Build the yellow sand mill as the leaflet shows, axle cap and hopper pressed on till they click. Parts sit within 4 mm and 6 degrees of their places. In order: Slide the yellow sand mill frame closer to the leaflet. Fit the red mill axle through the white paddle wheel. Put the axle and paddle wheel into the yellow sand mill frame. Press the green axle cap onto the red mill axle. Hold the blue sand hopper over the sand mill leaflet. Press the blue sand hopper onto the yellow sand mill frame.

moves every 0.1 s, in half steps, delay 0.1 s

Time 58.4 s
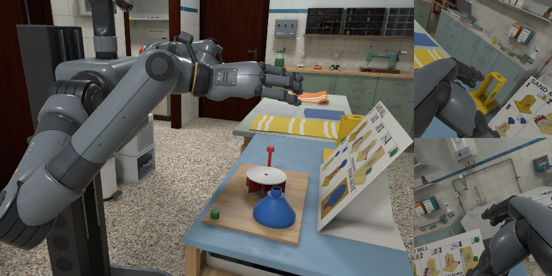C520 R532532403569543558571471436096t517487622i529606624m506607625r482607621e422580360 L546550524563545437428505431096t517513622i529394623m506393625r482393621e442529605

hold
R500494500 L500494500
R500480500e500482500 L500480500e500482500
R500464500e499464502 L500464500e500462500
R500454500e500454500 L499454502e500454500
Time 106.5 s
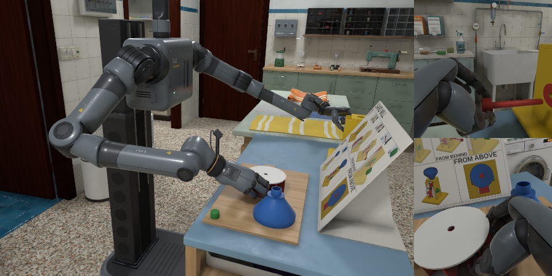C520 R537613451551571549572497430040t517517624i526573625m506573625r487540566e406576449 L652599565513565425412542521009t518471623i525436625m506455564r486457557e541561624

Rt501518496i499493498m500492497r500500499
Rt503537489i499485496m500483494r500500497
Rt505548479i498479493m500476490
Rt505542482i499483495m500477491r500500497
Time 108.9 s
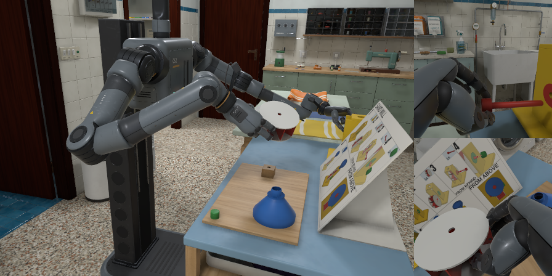C520 R545568468560543567547549426031t516523623i525568624m506573624r486543556e427577438 L652599565514565425412542521008t516470624i525436625m506455564r486457557e541561624

R541480561531518509500e586518494
R544488565531518509500e588518499
R546494566532518512500e591518507
R548500569532520512500t508544480e592520518 Lt504489497
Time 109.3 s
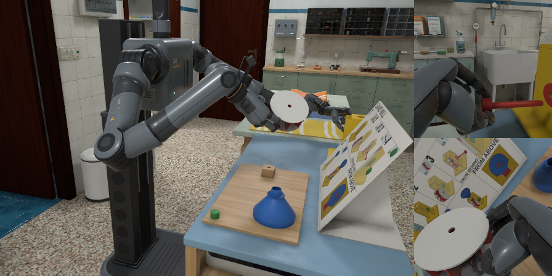C520 R554565482567533567532569435031t516523623i525568624m506573624r486543556e446581438 L652599565513565425412542521008t516470624i525436625m506455564r486457557e541561625

R551506572530520511500e590520528
R554512576529520513500e588522538
R553518578529520513500e581520548
R555524579529520513500e575520554
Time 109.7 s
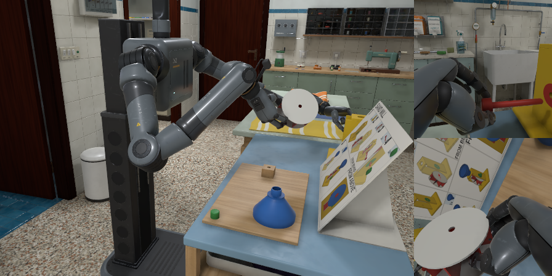C520 R568568500575524561513586450031t518523623i525568624m506572624r486543556e465585447 L652599565514565425412542521008t518470624i525436625m506455564r486457557e541561624

R556528577529520513500e568518560
R556532577529520515500e561516566
R557538579529522515500e556514572
R557542579527522514500e549510567
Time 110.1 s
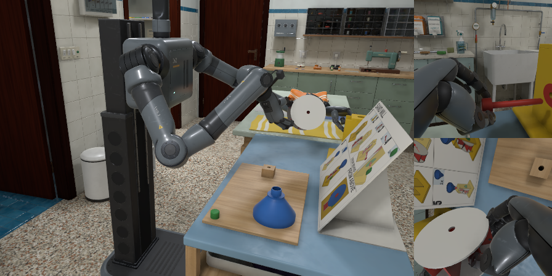C520 R579574515581521555499594466031t518523623i525568624m506572624r486543556e478589461 L652599565514565425412542521008t518470624i525436625m506455564r486457557e541561624

R558546578526522516500e553492545 Lt501490497
R557550575528522516500e554476521
R556554572528522516500e555468515
R555556570526522516500e556464518
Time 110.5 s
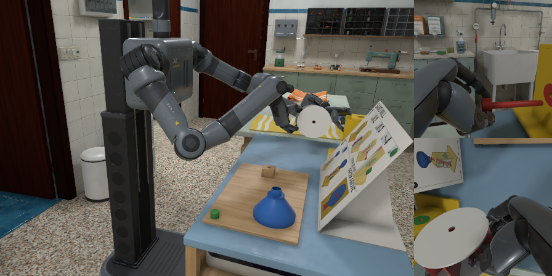C520 R591585532587521545483598487031t518523623i525568624m506572624r486543556e490585469 L652599565514565425412542521008t516470623i525436625m506455564r486457557e541561624

R554558567526522516500e557460520
R545552557522518514500e548464519
R534542541517514512500e539468517
R519524521510508507500e522480510
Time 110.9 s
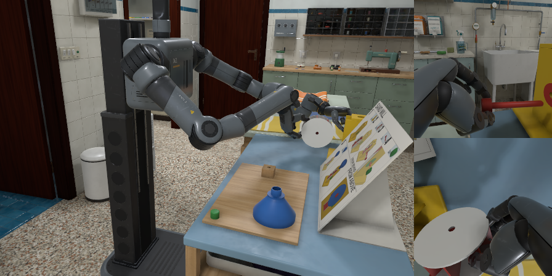C520 R601596545590524536472596505031t518523623i525568624m506572624r486543556e501577474 L652599565513565425412542521008t516470623i525436625m506455564r486457557e541561624

Rt505545480
R500500496502500501500
hold
hold
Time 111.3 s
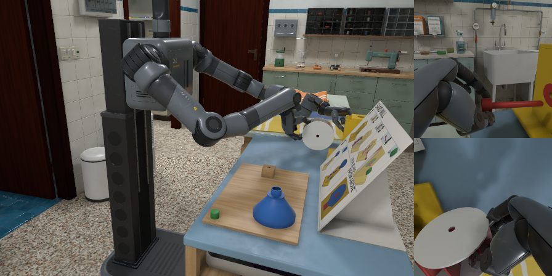C520 R602597546590525535471595508031t518523623i525568624m506572624r486543556e502576474 L652599565513565425412542521008t516470623i525436625m506455564r486457557e541561624

R507500494500504500500
R516498489498506499500e513484495
R522498484497508501500e522470490
R528498480497508501500e524464491
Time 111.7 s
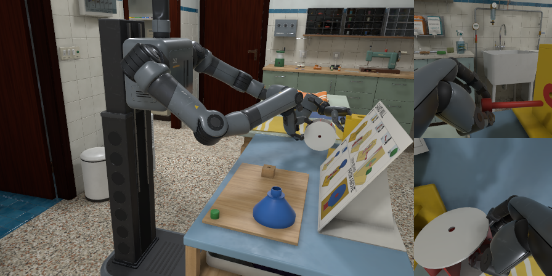C520 R605597544592526531471595508031t518523623i525568624m506572624r486543556e504573473 L652599565513565425412542521008t516470623i525436625m506455564r486457557e541561624

R535498480498506499500e525462493
R539500480e526462496
R542498479e525462498
R544498480500500500500e525462502
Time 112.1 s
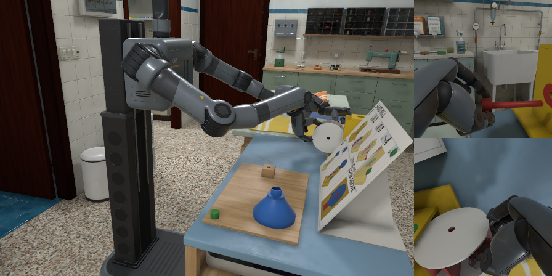C520 R613597539592526528471595508031t518523623i525568624m506572624r486543556e510564473 L652599565513565425412542521008t516470623i525436625m506455564r486457557e541561624

R544498480e523464508
R542498479e519472512
R541498481e515480520
R541498481t504545480 Lt503490497
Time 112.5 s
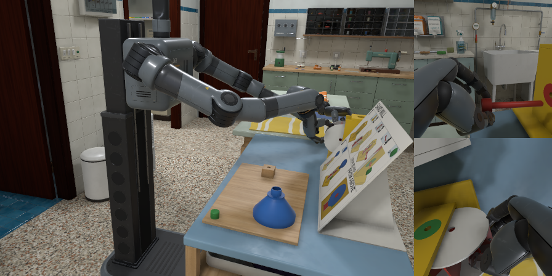C520 R623598535592526528471595508031t518523623i525568624m506572624r486543556e514558476 L652599565513565425412542521008t516470623i525436625m506455564r486457557e541561624

R536498483
R528498486
R514498493
R503498497
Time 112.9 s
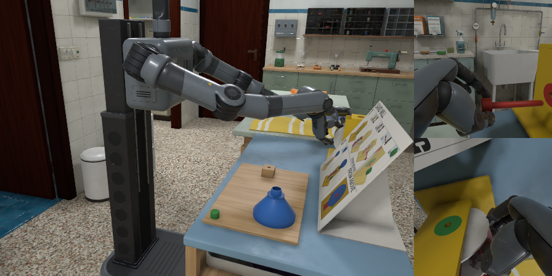C520 R629597532592526529471595508031t516523623i525568624m506572624r486543556e516555480 L652599565513565425412542521008t517470623i525436625m506455564r486457557e541561624

hold
hold
R500500500 L499498493
L499498487499498502500
R500500500503502499500 L500498480497498501500
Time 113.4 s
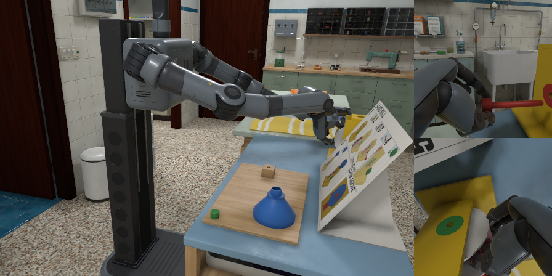C520 R629598532592526528471595508031t516523623i525568624m506572624r486543556e516555480 L652599563514565425411542520008t517470623i525436625m506455564r486457557e541561624

L501496477497498501500
L501496478
R500500500501500498500 L501496483500498500500
hold
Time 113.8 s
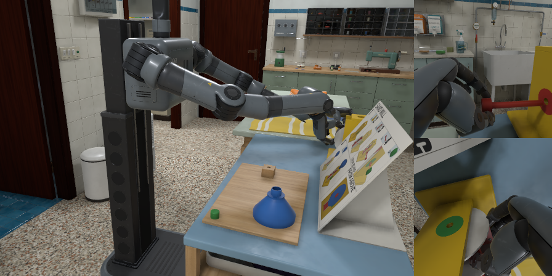C520 R629598532593525528471595509031t516523623i525568624m506572624r486543556e516556480 L652598559514564424411542519008t517470623i525436625m506455564r486457557e541561623

hold
hold
L498500499
R498498499 L499500497
R497498501 L499500493
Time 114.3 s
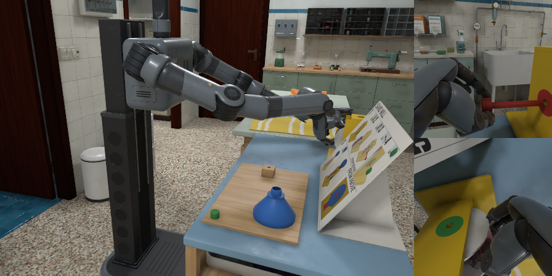C520 R629598532593525528472595509031t516523623i525568624m506572624r486543556e516556480 L652598558514564424411542518008t517470623i525436625m506455564r486457557e541561623

Rt507544480m500473488 L496498489
L494498489
L495500491
hold
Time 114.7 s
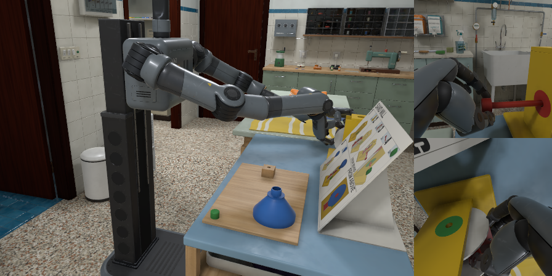C520 R629598533593525528472595509031t517523623i525568624m506572624r486543556e516556480 L651598556514564424411542518008t517470623i525436625m506455564r486457557e541562623

hold
L498498499
hold
hold
L498500499
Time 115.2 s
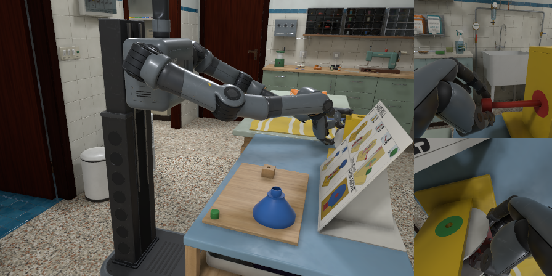C520 R629598533593525528472595509031t517523623i525568624m506572624r486543556e516556480 L651598556514564424411542518008t517470623i525436625m506455564r486457557e541562623

L497500497
R500498500497498501500 L496498494
L493498491
L491498485
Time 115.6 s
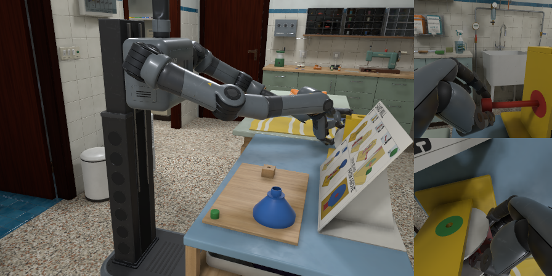C520 R629598533592526529471595508031t517523623i525568624m506572624r486543556e516555480 L650598554514564424411542518008t517470623i525436625m506455564r486457557e541562624

L490498478501500498500
L489498476
L488500473500500500500
L488500473
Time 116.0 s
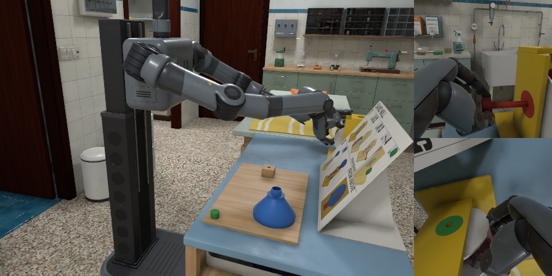C520 R629598533592526529471595508031t517523623i525568624m506572624r486543556e516555480 L648598550515564425411542518008t517470623i525436625m506455564r486457557e540563624

L488500473
L488498473
L488498473
L488500473
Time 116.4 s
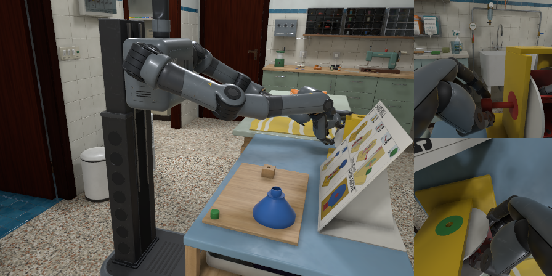C520 R629598533592526529471595508031t517523623i525568624m506572624r486543556e516555480 L646598544515564425411542518009t517471623i525436625m506455564r486457557e540564624

L488500473
L489500476
L491500481
hold
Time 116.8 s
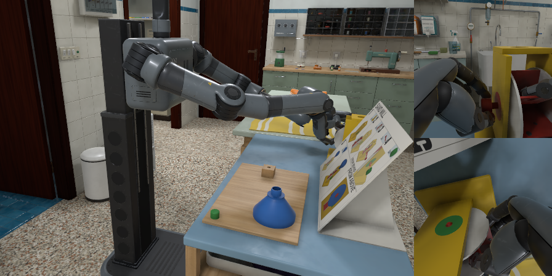C520 R629598533592526529471595508031t517523623i525568624m506572624r486543556e516555480 L644598539515564425411542518009t517471623i525436625m506455564r486457557e539565623

hold
L500498500
hold
R498500499
R493500501 L495500502
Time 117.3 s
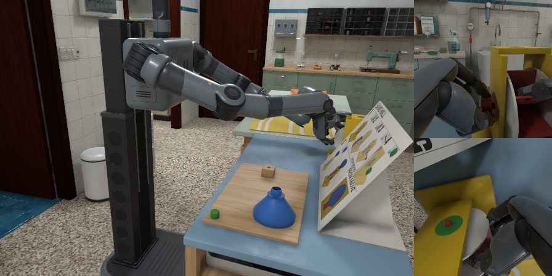C520 R629598533592526529471595508031t517523623i525568624m506572624r486543556e516555480 L643598539515564425411542518009t517471623i525436625m506455564r486457557e539565623

R487500505 L488498503
R481498509500502500500 L482498507
R476498509 L479498508500502500500
R476498509 L477498507
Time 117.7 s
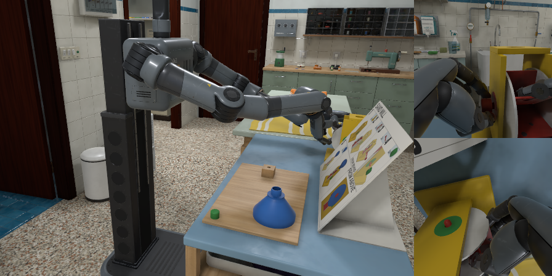C520 R626598534593526528471595509031t517523623i525568624m506572624r486543556e515557477 L640598540514564425411542519009t517471623i525436625m506455564r486457557e537565626

R476498509500502500500t504544480 L479498508500502500500
R476498509 L479498508
R476498509 L479498508500502500500
R479498508 L480500506
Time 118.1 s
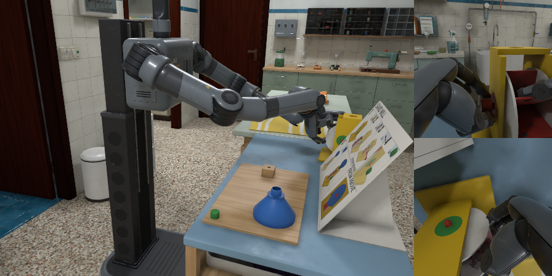C520 R620598536593526527471595509031t516523623i525568624m506572624r486543556e513559474 L635597542513564425411542520009t517471623i525437625m506455564r486457557e535565631

R483498508 L485498504
R489498504 L492500503
R495498502500500500500
hold
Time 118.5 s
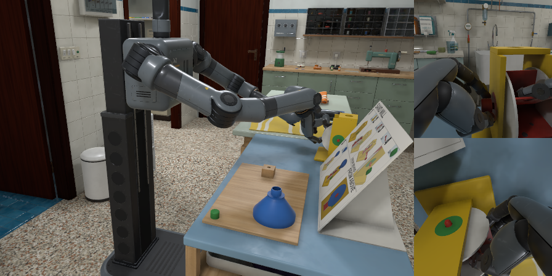C520 R619598537593526526471595509031t517523623i525568624m506572624r486543556e513559473 L633597542513564425411542520009t517471623i525437625m506455564r486457557e533565633

hold
Rt502524493i500490497m500486495 Lt501495499i499505499
Rt499500500i500499500m500499500 Lt499500500i500501500
Rt500499500i500501500m500501500 Lt500501500i500499500
R500498500t500499500i500501500m500501500 Lt500501500i500498500
Rt500499500i500502500m500501500 Lt500502500i500497500
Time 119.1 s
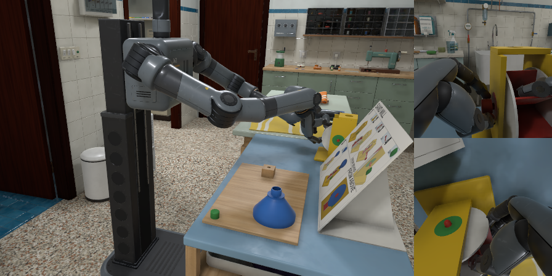C520 R619598537593526526471595509036t517520623i526570624m506575625r486543556e513559473 L633597542513564425411542520012t516473623i525435625m506455564r486457557e533565633

Rt500499500i500502500m500502500 Li500497500
Rt500492500i501509500m500508500r500498504 Lt501509500i501492500m500501504r500501504
Rt500488500i501515500m500512500r500499505 Lt501507500m500501507r500502506
Rt500492500i501511500m500508500r500499505 Lt501506500m500501507r500502507
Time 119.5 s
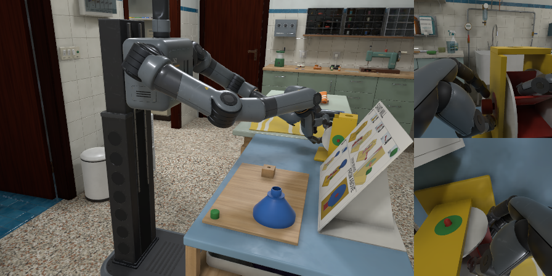C520 R619597537593526527471595509052t517513624i527580625m506583625r487542559e513559473 L634597543513564425411542520021t516479623i526428625m506456568r487459560e533565633

Rt500497500i500504500m500501500r500499505 Lt501504500i500498500m500500506r500501505
Rt500501500i500499500r500499505 Lm500500504r500500503
Rm500498500r500499504 Lt501503500r500500502
R492500503 L501498503
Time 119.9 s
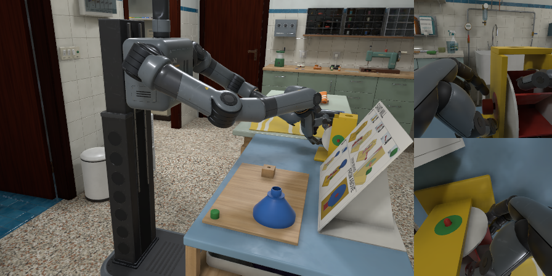C520 R619597537593526527471595509057t517510624i527583625m506584625r487541565e513559473 L633597543513564425411542520024t516481623i526426625m506456574r487460566e533565633

R482500507 L504498511m500500501
R470500513 L508498521t501501501
R462496518 L512500527t500499500
R457490523 L512500527
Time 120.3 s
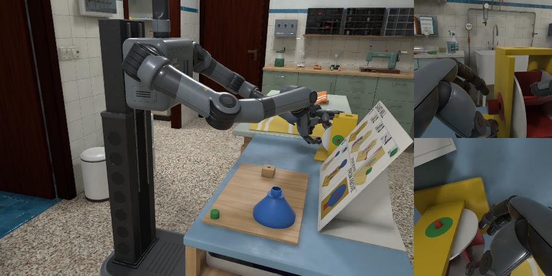C520 R613597539593525526471595509057t517510624i527583625m506584625r487540566e511561471 L635597546513564425411542520025t517483624i526426625m506456575r487460566e533564633

R456482522 L511500520
R459476519 L506498511
R467474516e496504494
R477480512
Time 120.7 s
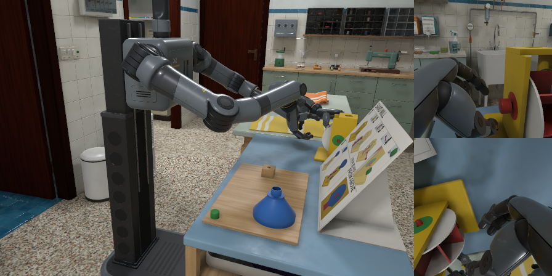C520 R604592543593525526472595509057t517510624i527583625m506584625r487540566e510561468 L637597549513564425411542520024t517482623i526426625m506456575r487460566e533564634

hold
hold
R500500500
hold
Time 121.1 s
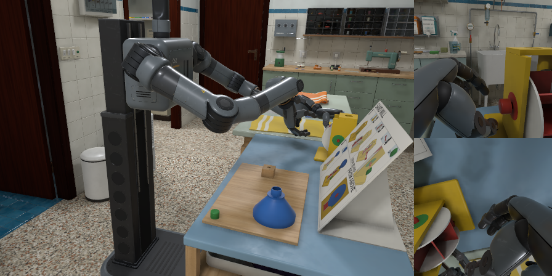C520 R603591544593525526471595509057t517510624i527583625m506584625r487540566e510562468 L637597549513564425411542520024t517482623i526426625m506456575r487460566e533564634

hold
Rt500499500i500501500m500499499
Rt500495501i501506502m500488496
Rt500486500i501514501m500471481
Rt500481499i502518499m500465463
